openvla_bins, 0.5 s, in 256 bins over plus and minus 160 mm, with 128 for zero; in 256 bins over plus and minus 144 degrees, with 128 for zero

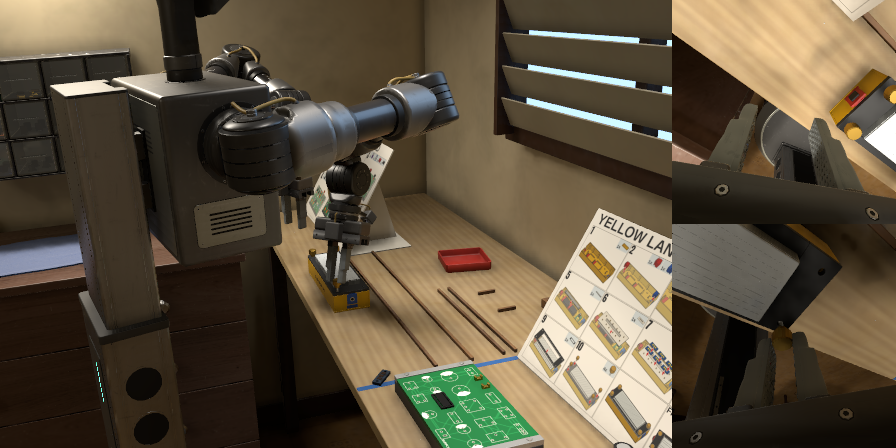R 0 111 1437, -12 99 1, 87 11 -48, 17. L -102 -7 1702, 5 94 32, 65 21 -73, 47. Base. Camera 1415, -6 -95 -32

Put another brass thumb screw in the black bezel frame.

128 132 130 128 128 128 1 128 128 128 128 128 128 109 128 128 128
